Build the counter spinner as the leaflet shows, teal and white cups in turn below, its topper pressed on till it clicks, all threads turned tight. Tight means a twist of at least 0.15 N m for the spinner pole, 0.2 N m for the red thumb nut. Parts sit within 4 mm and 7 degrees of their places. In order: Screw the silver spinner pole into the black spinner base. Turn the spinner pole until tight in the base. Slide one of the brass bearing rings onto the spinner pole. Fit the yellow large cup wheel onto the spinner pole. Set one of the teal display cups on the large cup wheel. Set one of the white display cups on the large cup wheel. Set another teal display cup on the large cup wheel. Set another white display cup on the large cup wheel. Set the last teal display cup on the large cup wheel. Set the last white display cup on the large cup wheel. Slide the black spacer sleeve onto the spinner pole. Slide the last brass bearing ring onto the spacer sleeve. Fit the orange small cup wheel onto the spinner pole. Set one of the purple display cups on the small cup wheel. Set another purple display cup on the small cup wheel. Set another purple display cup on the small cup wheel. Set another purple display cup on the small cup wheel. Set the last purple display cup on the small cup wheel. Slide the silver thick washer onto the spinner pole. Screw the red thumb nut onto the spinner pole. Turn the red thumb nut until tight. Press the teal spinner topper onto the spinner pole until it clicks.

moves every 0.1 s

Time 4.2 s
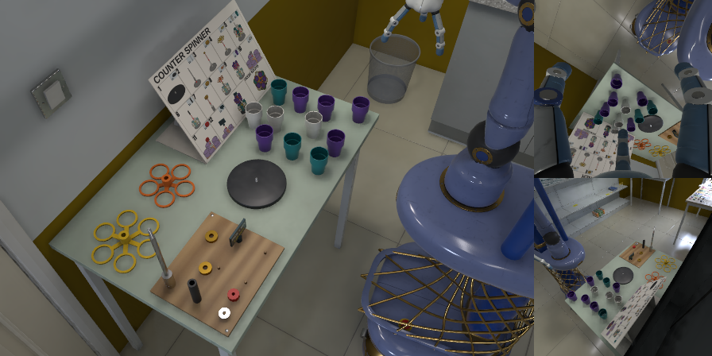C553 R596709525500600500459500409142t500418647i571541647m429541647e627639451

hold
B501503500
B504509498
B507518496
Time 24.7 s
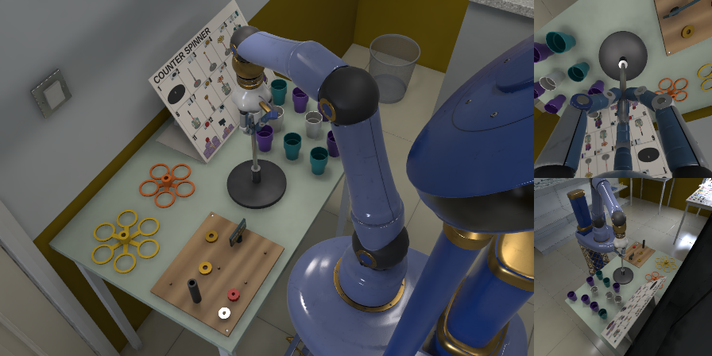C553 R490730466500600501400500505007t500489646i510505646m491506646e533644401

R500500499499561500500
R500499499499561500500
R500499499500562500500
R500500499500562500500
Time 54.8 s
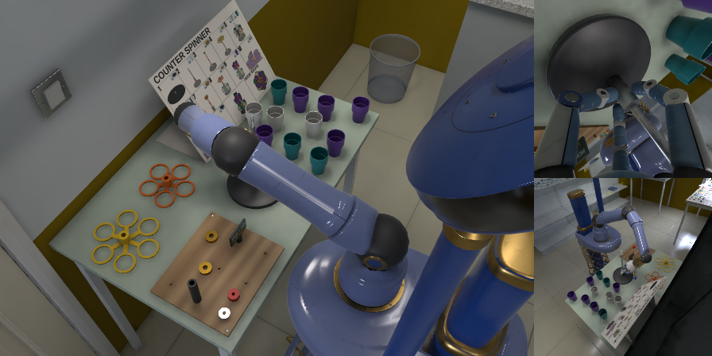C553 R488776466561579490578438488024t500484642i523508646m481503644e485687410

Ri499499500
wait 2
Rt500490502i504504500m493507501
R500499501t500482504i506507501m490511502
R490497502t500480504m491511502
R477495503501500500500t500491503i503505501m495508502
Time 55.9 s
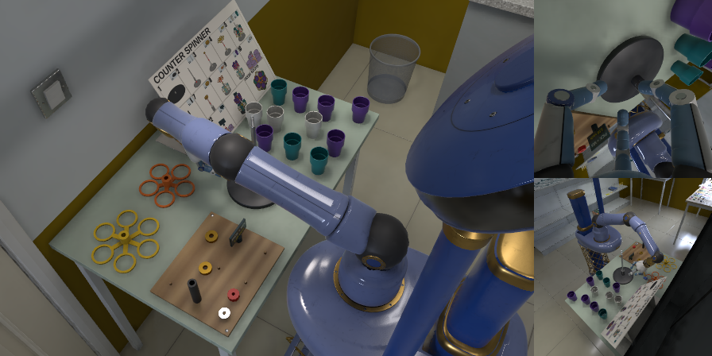C553 R469773467559580491580440494050t500467647i529516647m472516647e482696414

R483501481491483514500
R493501475490479522500
R498501471492477526500
R499501472495477528500
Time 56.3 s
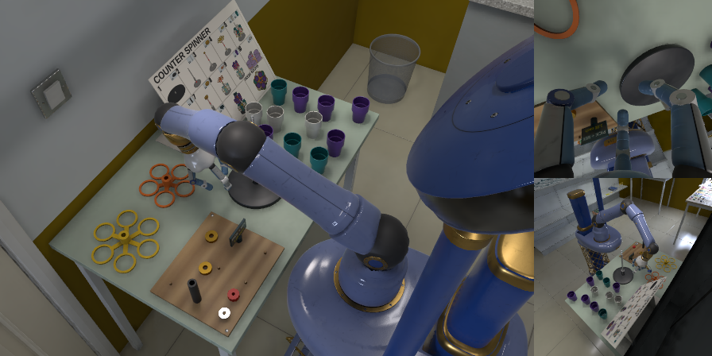C553 R466774457534594495591468526050t500467647i529517647m472516647e488679406

R499502472497476527500e539446487
R499502471498474525500e540455493
R498503468499471519500
R497504466499468513500
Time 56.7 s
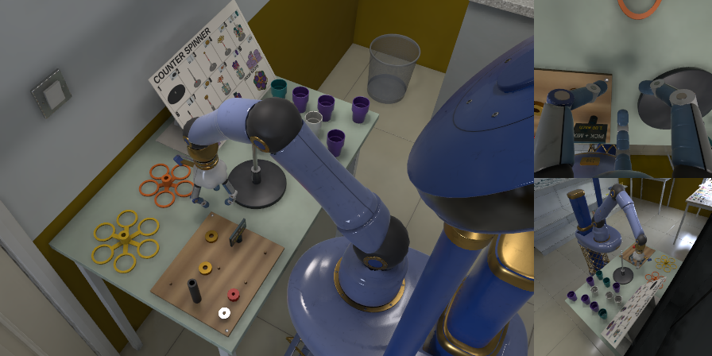C553 R464776444504600500579497562050t500467647i529517647m472516647e503660401

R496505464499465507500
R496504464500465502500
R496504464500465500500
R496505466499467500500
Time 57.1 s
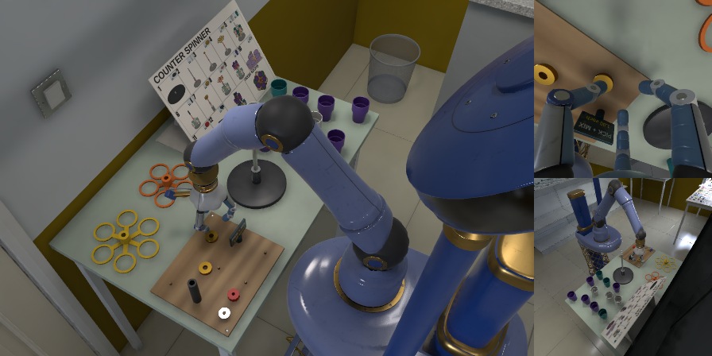C553 R462778429500600501538500592050t500467647i529517647m472516647e507656398

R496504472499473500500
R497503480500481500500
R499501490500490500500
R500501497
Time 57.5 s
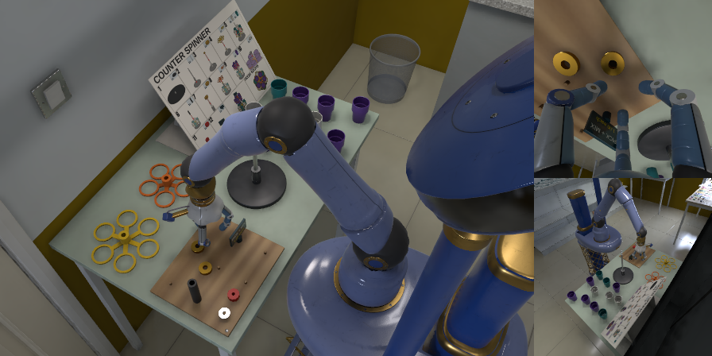C553 R461779422500600500515500599050t500467647i529517647m472516647e508655396

R500500500
R500500500
R499499499
R494499494500504500500
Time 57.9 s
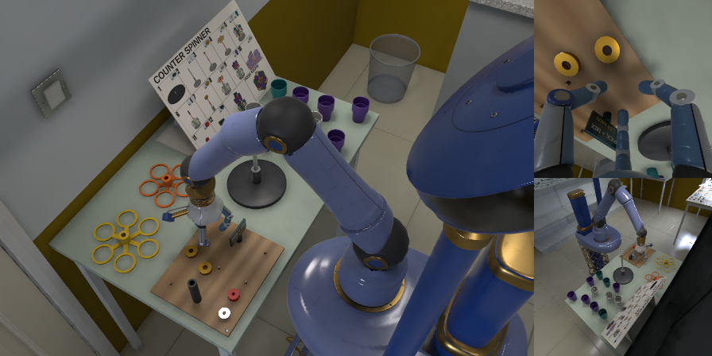C553 R460779422500600500516500599050t500467647i529517647m472516647e508655396

R487499488500508500500
R480499481500511500500
R476499478500513500500
R479500481500512500500
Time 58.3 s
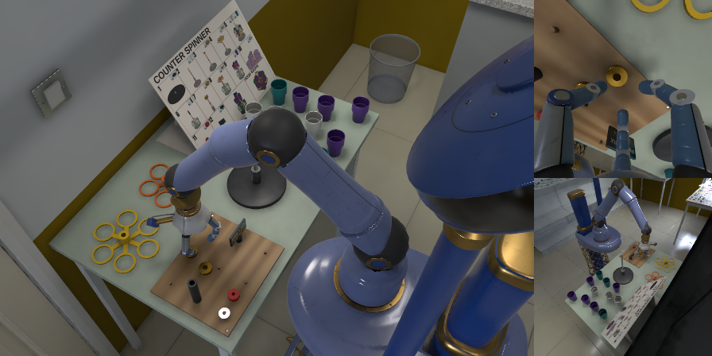C553 R452779414500600500532500595050t500467647i529517647m472516647e504657391

R484501486500509500500
R491501493500505500500
hold
hold
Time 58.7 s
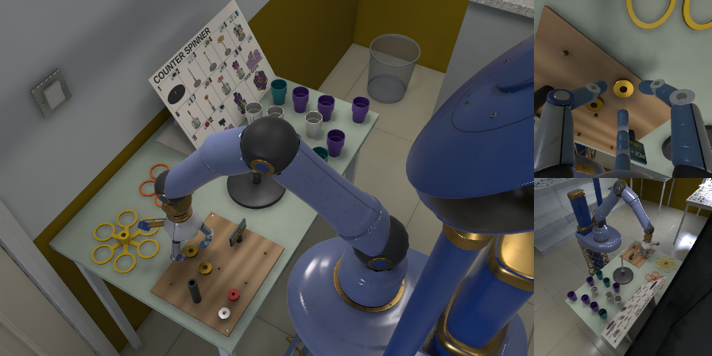C553 R449779411501600500538499592050t500467647i529517647m472516647e501659388

hold
R501508500
R501516501
R500516501
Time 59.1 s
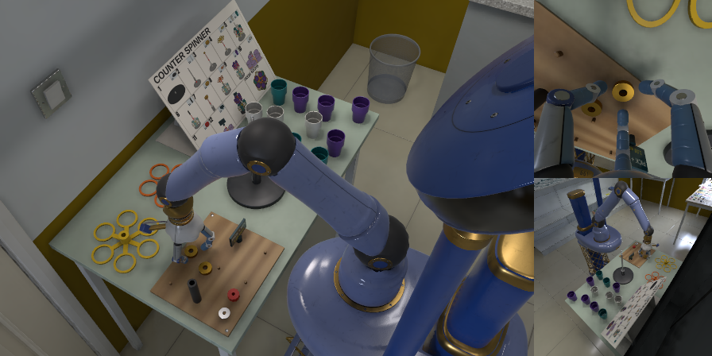C553 R449783412501600500538499593050t500467647i529517647m472516647e500660389

R500512500
hold
R501502500
hold
Rm499501500
Rt500503500i498499500m502499500
R500500500t500505500i496498500m504498500
